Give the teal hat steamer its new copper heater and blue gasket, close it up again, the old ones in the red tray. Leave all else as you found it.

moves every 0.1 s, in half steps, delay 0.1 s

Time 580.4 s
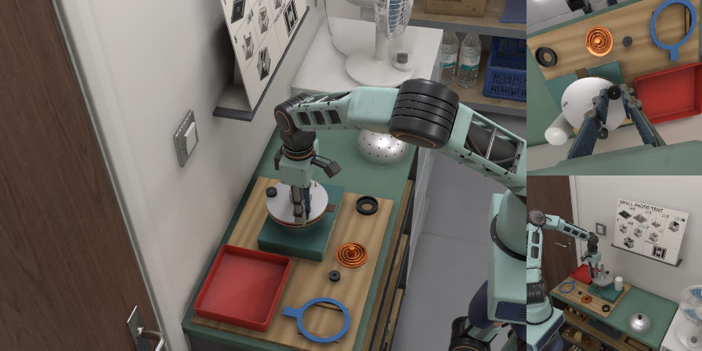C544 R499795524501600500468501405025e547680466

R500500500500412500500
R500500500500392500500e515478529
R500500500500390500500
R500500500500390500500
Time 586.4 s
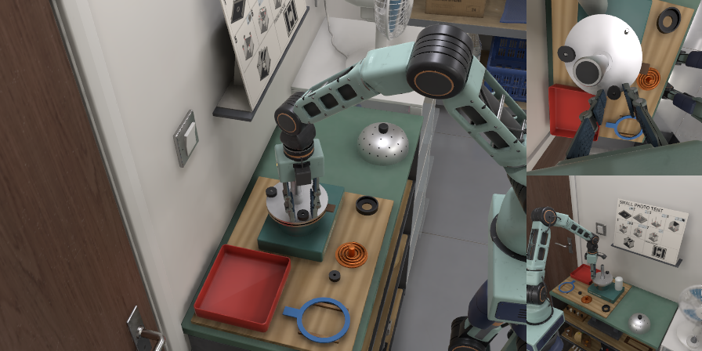C544 R499795524501600500600499503036e556670486

R500500500500614500500e485514461
R500500500500614500500
R500500500500614500500
R502500501500614500500
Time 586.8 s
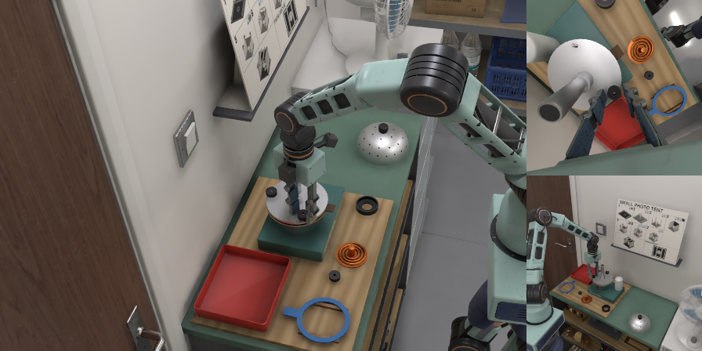C544 R498795524501600500567499426036e553673478

R500500500500614500500
R500500500500610500500
R500500500500590500500
R500500500500564500464
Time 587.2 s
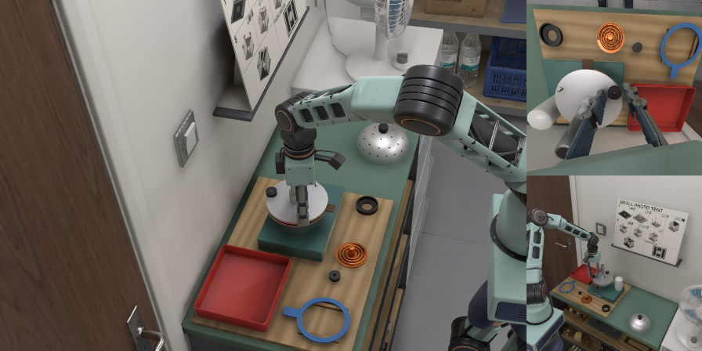C544 R499794525500600500490500401036e550677470

R500502500501534498500
hold
R500500500500502500500
hold
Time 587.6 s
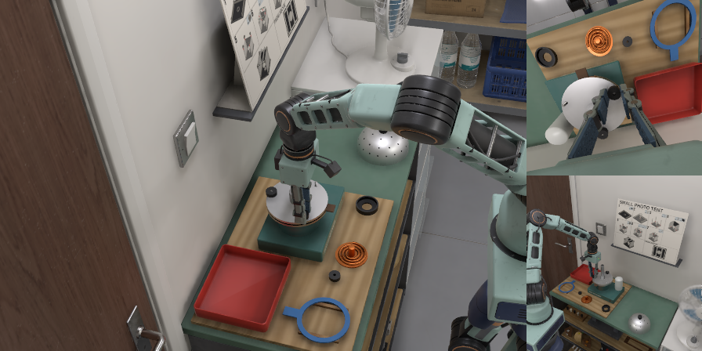C544 R499795524501600500468501405025e548679467

hold
R500500500500492500500
R500498500500452500500
R500498500500410500500
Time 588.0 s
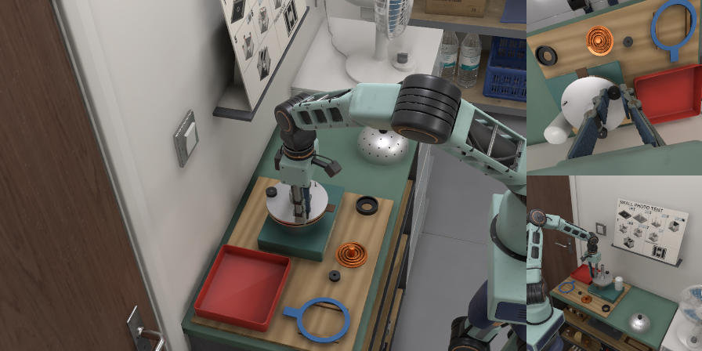C544 R499795524501600501474501403024e548679468

R500496500500394500500
R500496500500390500500
R500494500500390500500
R500494500500390500500e515482529
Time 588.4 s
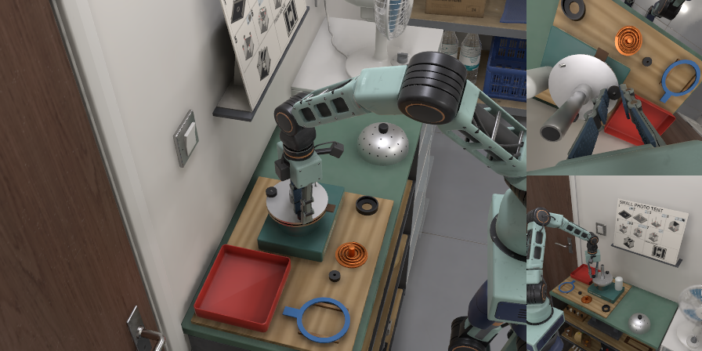C544 R499795524501600501552500414024e552675475

R500492500500390500500
R500492500500390500500
R500492500500388500500
R500492500500390500500
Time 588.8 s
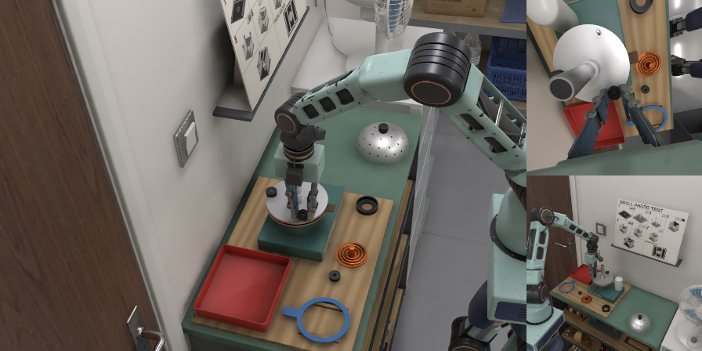C544 R499795524501600501598499481024e555671482

R500492500500390500500
R500492500500390500500
R500492500501390498500
R500492500501388498500
